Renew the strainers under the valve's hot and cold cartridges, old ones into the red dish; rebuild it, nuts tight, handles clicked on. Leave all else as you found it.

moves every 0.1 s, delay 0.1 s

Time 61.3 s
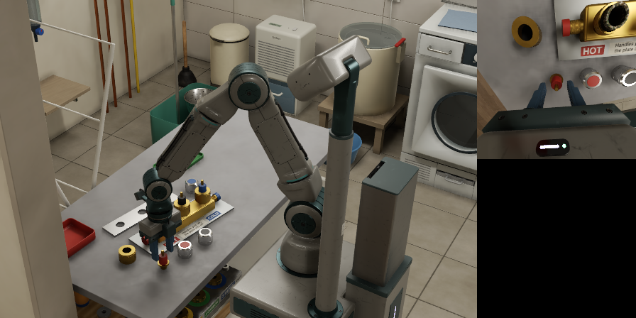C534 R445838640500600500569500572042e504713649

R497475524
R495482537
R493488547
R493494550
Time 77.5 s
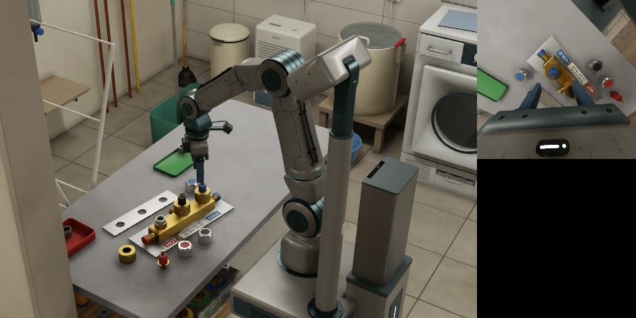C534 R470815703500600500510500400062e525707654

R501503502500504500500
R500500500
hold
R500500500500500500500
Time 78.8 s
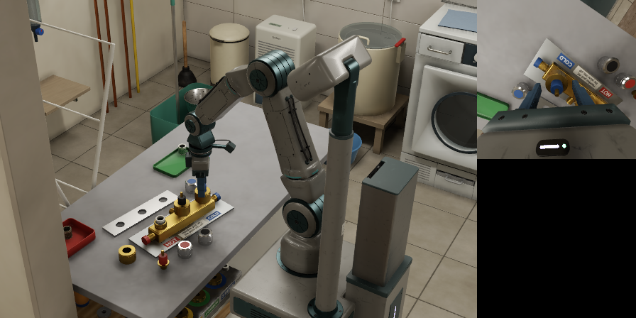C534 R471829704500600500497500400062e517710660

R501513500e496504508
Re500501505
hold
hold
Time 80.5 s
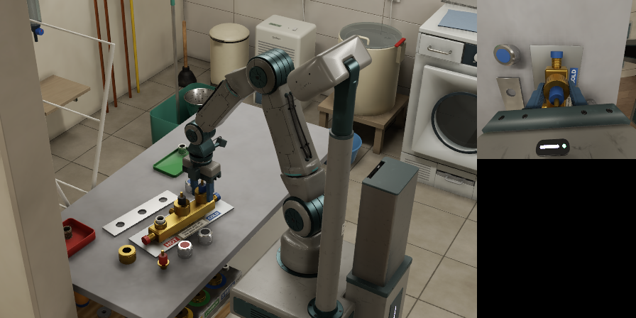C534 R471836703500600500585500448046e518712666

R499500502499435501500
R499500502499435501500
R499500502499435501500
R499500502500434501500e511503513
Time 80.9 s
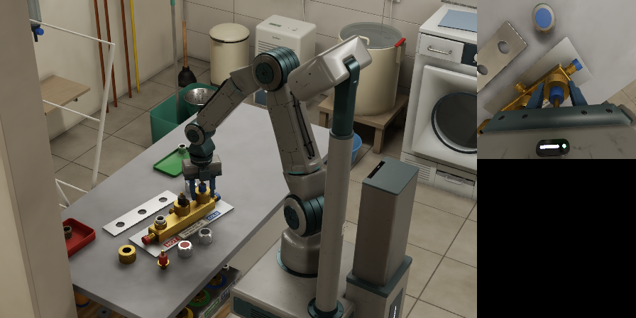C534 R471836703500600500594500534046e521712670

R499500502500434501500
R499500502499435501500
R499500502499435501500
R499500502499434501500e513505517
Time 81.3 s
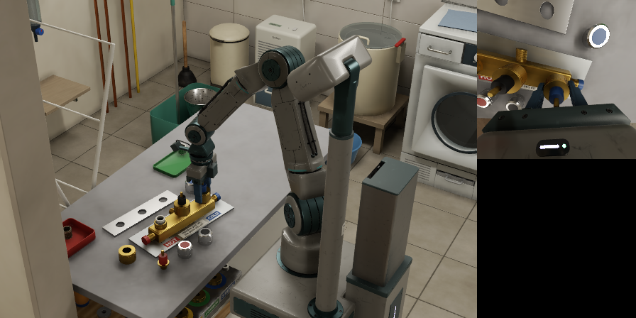C534 R471836703500600500532499595046e526713675

R499500502499434500500
R499500502499435500500
R499500501499435500500e515509522
R499500501498435500500
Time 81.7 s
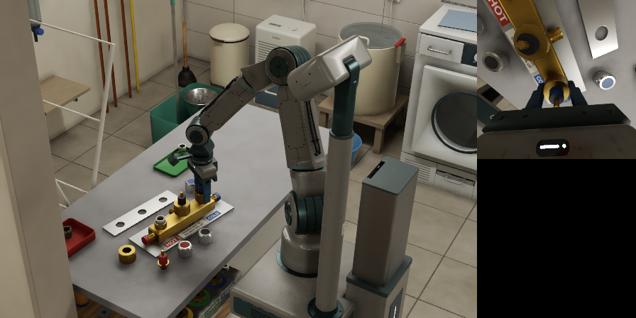C534 R471836704500600501445499584046e530715681

R499500501498434499500
R500500501499434499500
R500500501499436499500
R500500501499455499500
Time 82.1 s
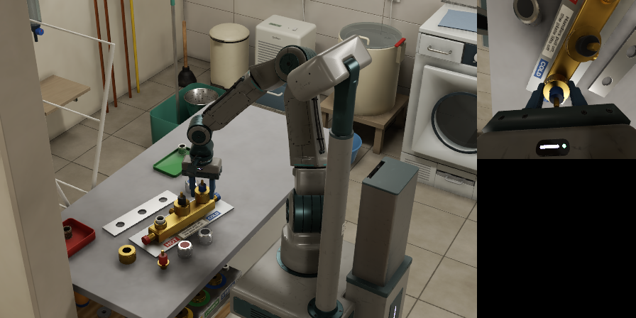C534 R471835704499600501400499509046e537719689

R500500501499479499500
hold
hold
R500500501500504499510
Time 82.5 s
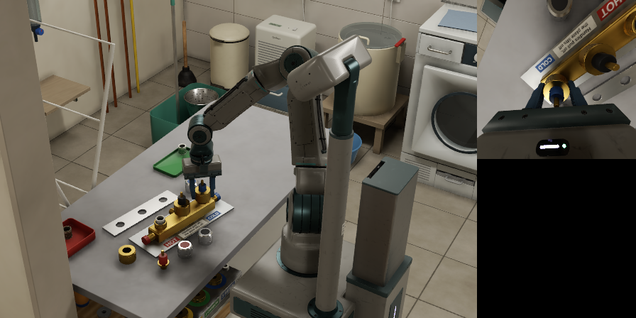C534 R471835704499600500402499480046e540721693

R500500501500510499500
R500500500499527499500
R500500500500544500500
R500500500500556500500e488490482
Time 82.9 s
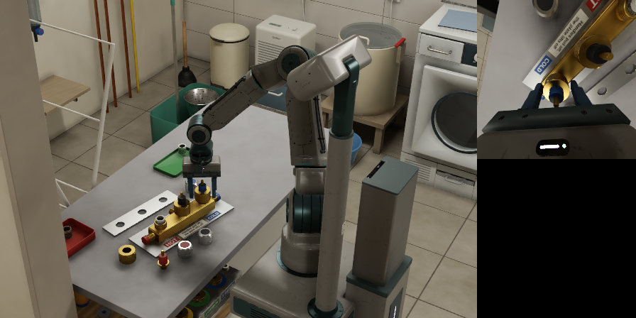C534 R471835704500600500400500505056e538720692

R500500499500562500500
R500500500500564500500
R500499500501565499500
R500499499500564499500
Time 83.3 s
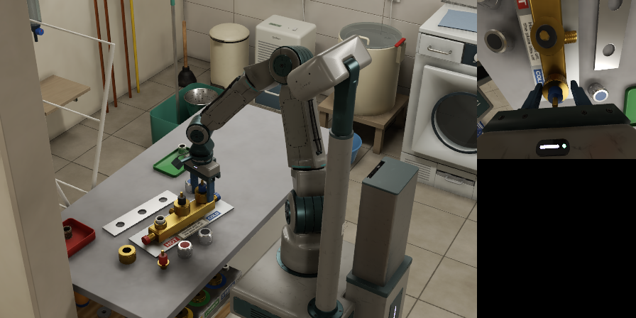C534 R471836704500600500438500579056e533716684

R500500500500564500500
R500500500500564500500e490496487
R500500500501565500500
R500500500500565499500
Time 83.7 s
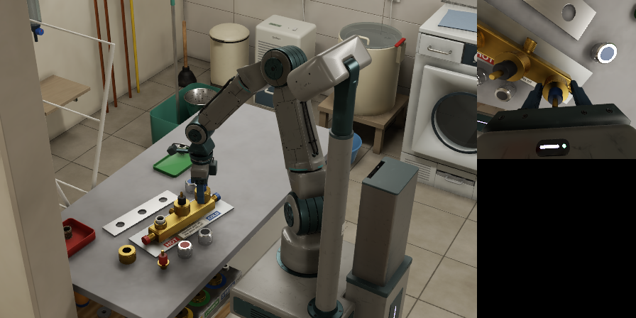C534 R471835704500600500523500597056e527714677

R500500500500564500500
R499500500500564500500
R500500499500564500500
R500499499500565499500
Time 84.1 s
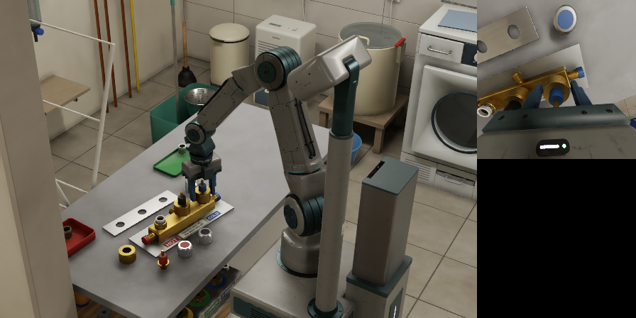C534 R471836704500600500590500543056e523712672

R500500500500565499500
R500500500500564499500e493499493
R500500500500564500500
R500500500501564500500
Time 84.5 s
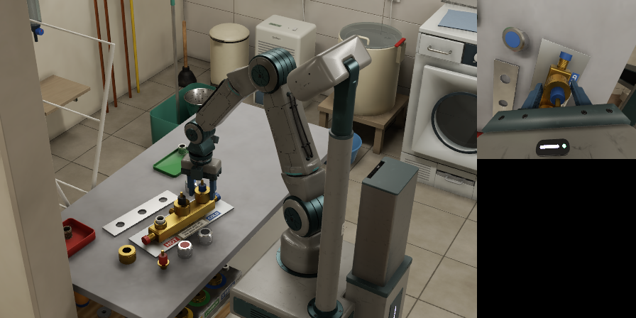C534 R471835704500600500590500456056e519712668

R500500500500565499500
R500500500500565499500
R500500500500561500500
R500500499500539500500
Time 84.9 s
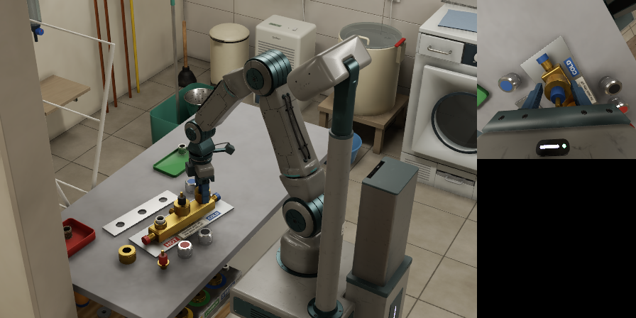C534 R471835704500600500521500402056e516712664

R500500500500516500500
R500500501
hold
hold
R500500500500500500460
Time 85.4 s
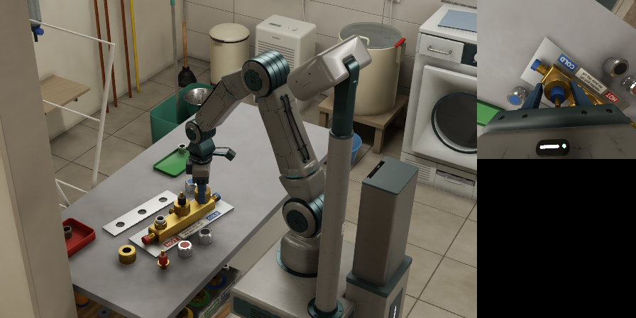C534 R471835704500600500497500400056e515712662

R500500500500500500460
R500500501500500500490
R500500501500500500490
R500500501500486500490
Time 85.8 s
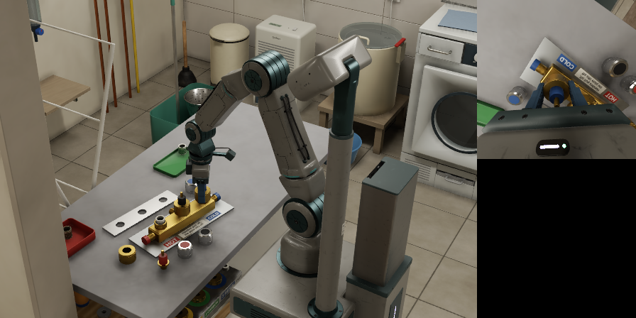C534 R471835704500600500497500400046e515712662

R500500501500462500500
R500500501500444500500e509500510
R500500501500437501500
R500500501500435501500
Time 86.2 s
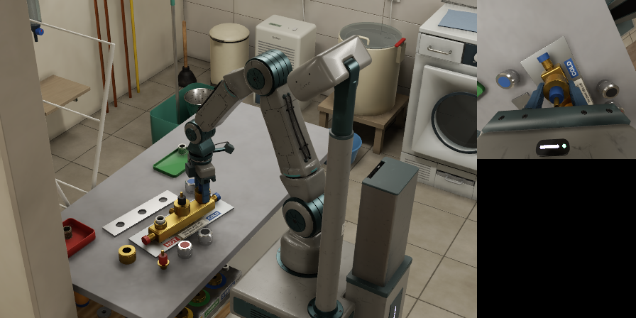C534 R471835704500600500539500408046e516712664

R500500502500434501500
R500500502500434501500
R500500502500435501500
R499500502500435501500
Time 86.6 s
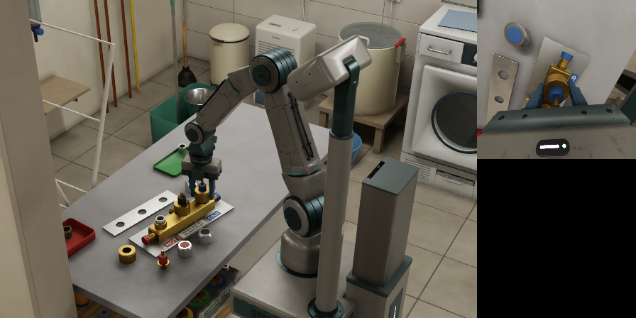C534 R471835703500600500599500484046e520712668

R499500502500435501500e511502513
R499500502499435501500
R499500502499435501500
R499500502499434501500
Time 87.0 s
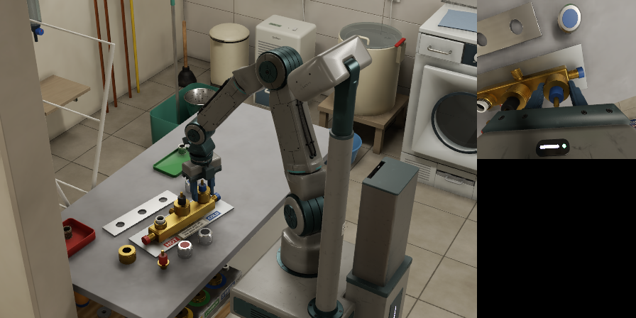C534 R471835703500600500574500567046e524712672

R499500502499434501500
R499500502499435501500e513505517
R499500502499435501500
R499500502499435500500
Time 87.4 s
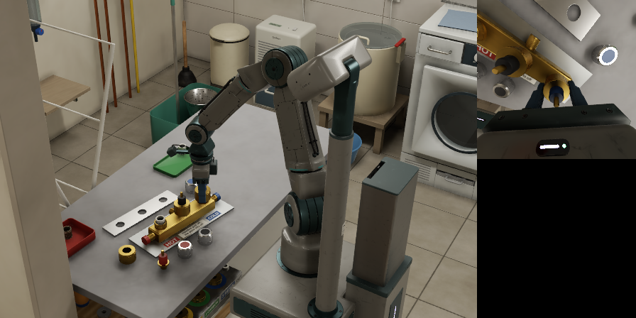C534 R472835704500600501494499600046e528714677

R499500501499434500500
R499500501498434500500e515510523
R499500501498435500500
R499500501499435499500
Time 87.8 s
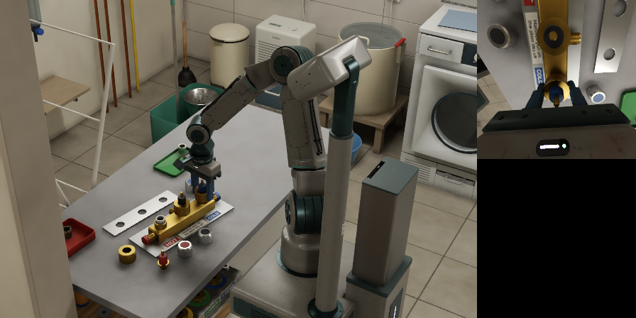C534 R471835704499600501418499557046e533716683

R500500501499435499500e516515526
R500500501499448499500
R500500501499472499500
hold
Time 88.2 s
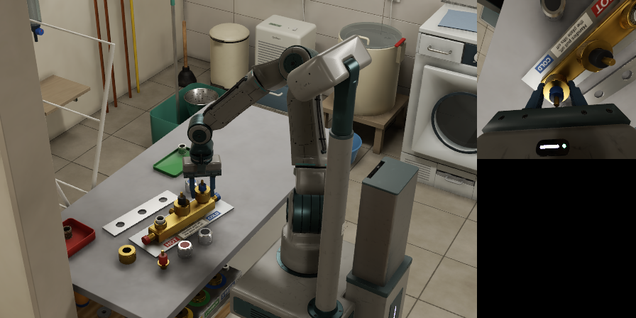C534 R471835704499600500401499483046e539721692

hold
hold
R500500500500500500500
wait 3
R500500501500504499510
R500500501500511499500
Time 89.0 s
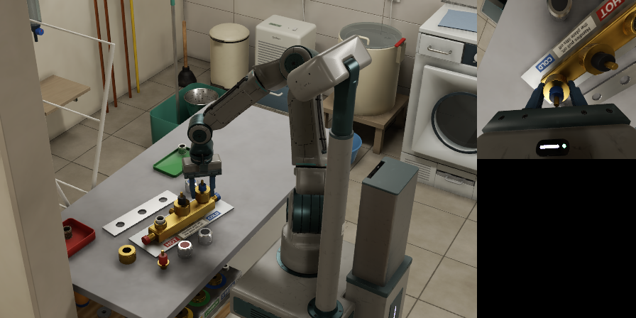C534 R471835704499600500402499480046e540721693

R500500500500527499500
R500500500500543500500
R500500500500556500500
R500500500500562500500
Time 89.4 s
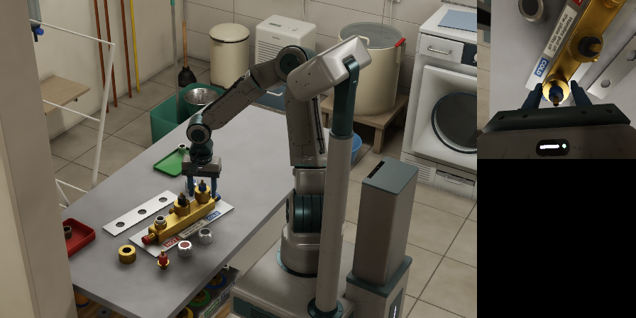C534 R471835704500600500401500514056e537719689

R500499499501564500500
R500499499501564499500
R500500500500564500500
R500500501500565500500e490496487
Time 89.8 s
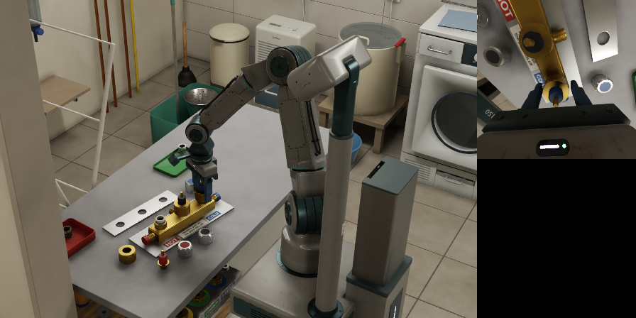C534 R471835704500600500457500590056e531715680

R501500500500565500500
R500500499500564500500
R500500499500564500500
R500500500500564499500
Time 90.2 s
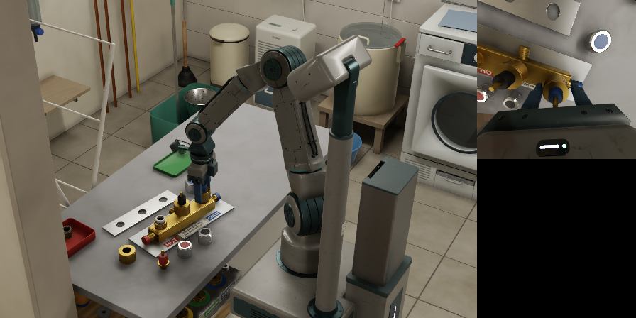C534 R471835704499600500544500590056e526713675

R500500500500565499500
R499500500500565499500
R499499500501565500500
R500500500501564500500
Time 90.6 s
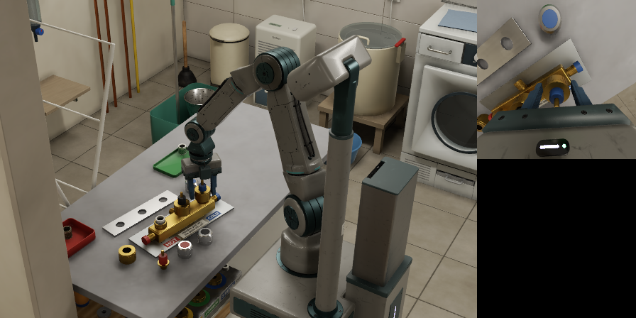C534 R471835704500600500598500521056e522712670

R500500500500564500500e494499493
R500500500500564500500
R500500500500565499500
R500500499500565499500
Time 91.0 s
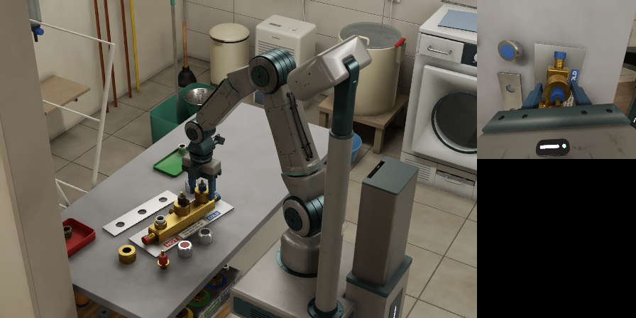C534 R471835704500600500584500446056e519712666

R500500500500564500500
R500500500500560500500
R500500500500540500500
R500500500
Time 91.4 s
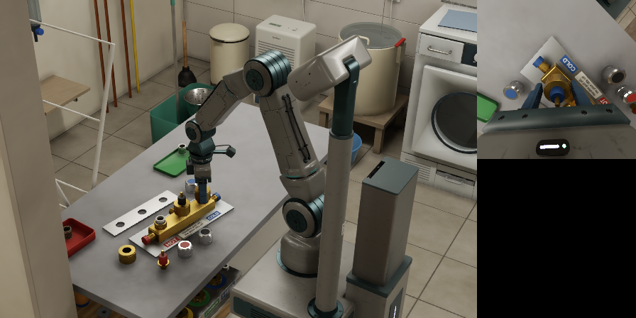C534 R471835704500600500503500400056e516711663

hold
hold
hold
R500500500500500500460
R500500500500500500460
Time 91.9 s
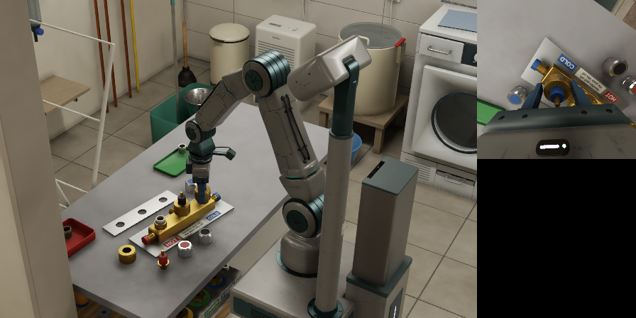C534 R471835704500600500497500400056e515711662

R500500500500500500460
R500500501500500500490
R500500501500487500490
R500499501500463500490
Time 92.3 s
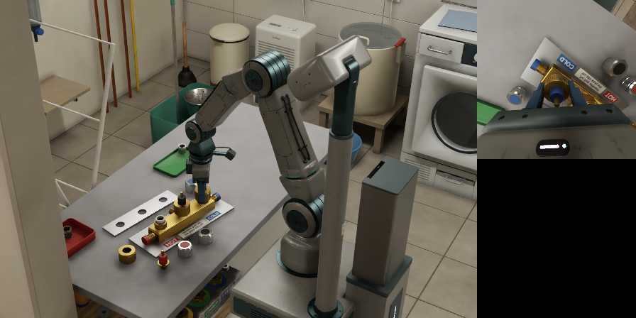C534 R471835704500600500497500400046e515711662

R500499501500443500500
R500499501500436501500e510500511
R500499501500435501500
R500499501500435501500
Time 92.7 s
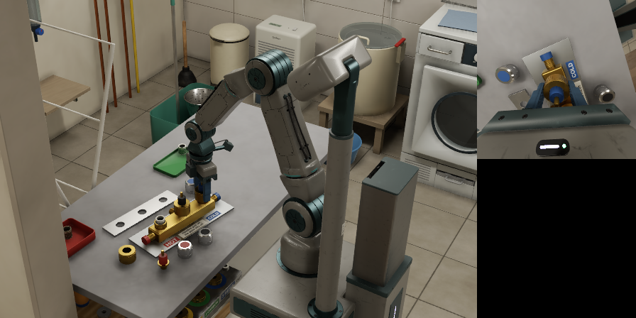C534 R471835704500600500559500419046e517711664

R500499501500435500500
R500499502500435500500
R500499502500435500500e510502512
R499499502500435500500
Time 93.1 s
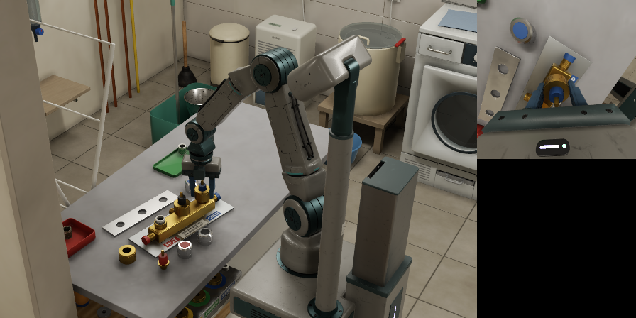C534 R471835703500600500600500495046e521712668

R499499502499435501500
R499499502499435501500
R499499502500435501500
R499499502500435501500
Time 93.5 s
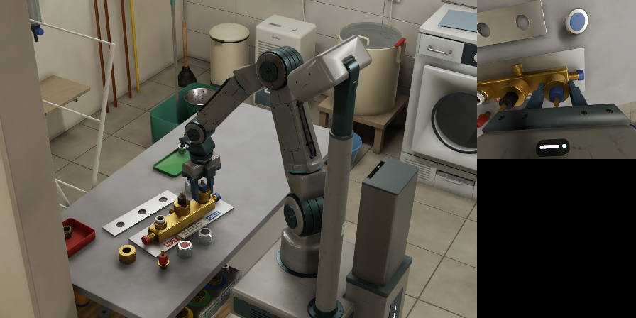C534 R471835703500600500566500575046e525712672

R499500502499435501500e512504516
R499500502499435500500
R499500502499435500500
R499500501499435500500e515508520
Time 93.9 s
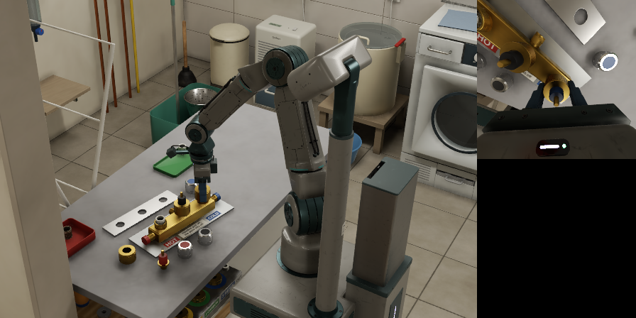C534 R471834704500600501482499598046e529714677

R500500501499435500500
R500500501498435500500
R500500501499435499500
R500500501499435499500
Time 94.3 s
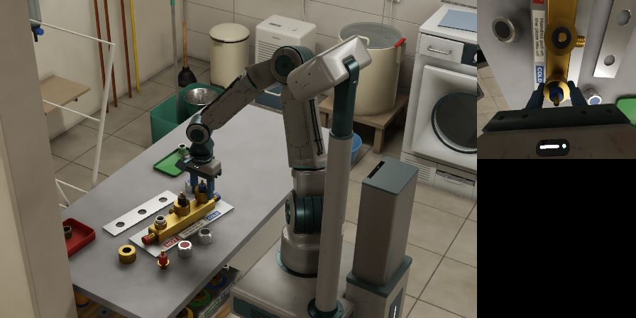C534 R471834704499600501412499547046e535717684

R500500501499448499500e514513523
R500500502499472499500
hold
hold
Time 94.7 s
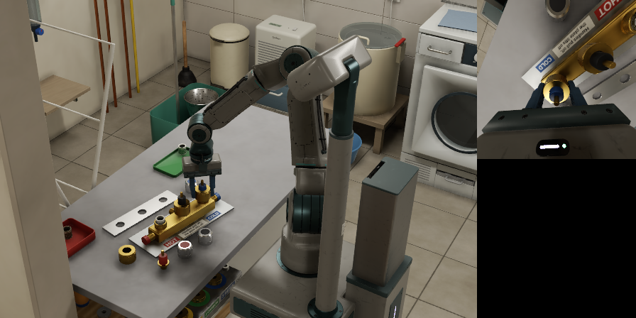C534 R471834704499600500402499482046e540721692

hold
R500500501500500500500
hold
hold
hold
R500500500500500500500
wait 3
R500500501500505500510
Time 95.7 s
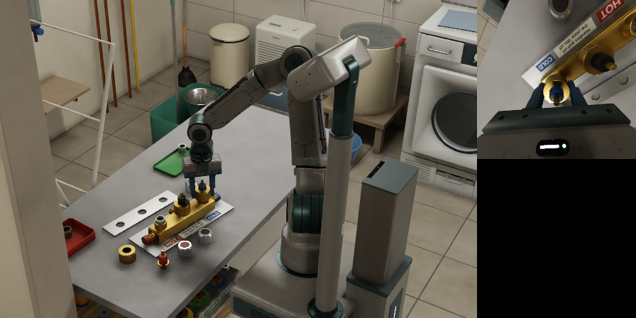C534 R471834703499600500402499479046e540721692

R500500501500512499500
R500500501500528499500
R500500500500544500500
R500500500501556500500
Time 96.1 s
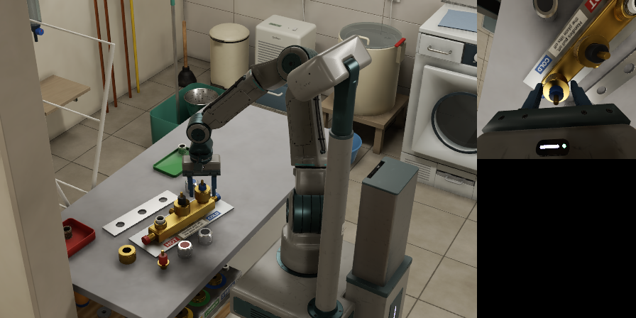C534 R471834704500600500400500505056e538720690

R500500499501562500500
R500499499500564500500
R500499500500564500500
R500500501500564500500
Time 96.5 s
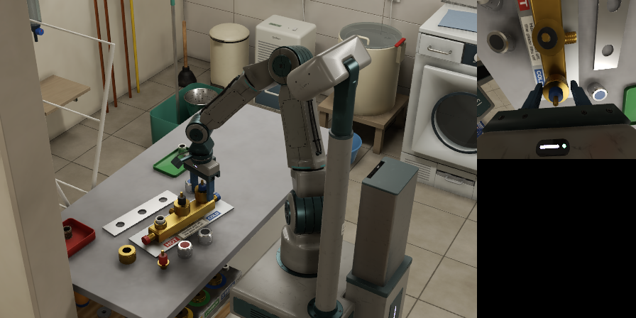C534 R471834704500600500438500579056e532715682

R500500500500565500500e489496487
R500500499500565500500
R500500500500564499500
R500500500500564499500
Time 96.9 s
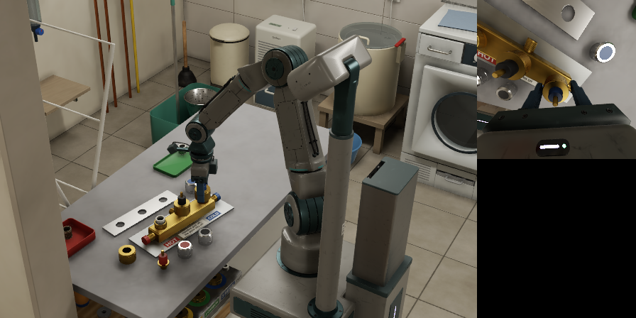C534 R471834704499600500523500597056e528713676

R500500500500564499500
R500500499501565500500
R499499500501565500500
R500499500500565500500
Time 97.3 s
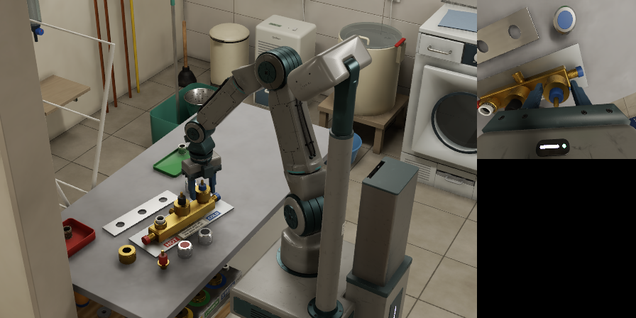C534 R471834704500600500591500542056e523712671

R500500500500564500500
R500500500500564500500e494500493
R500500499500564499500
R501500500500565499500
